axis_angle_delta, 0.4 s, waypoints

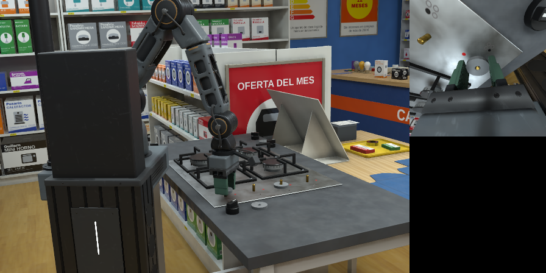R -7 -312 32, 0 0 -100, -95 31 0, 42. Base. Camera -1248 -454 470, 96 15 -22, 14 -99 -5

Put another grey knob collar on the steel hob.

position: 0.0 0.0 -1.4; gripper: 3.0
base: 0.0 0.0 0.0
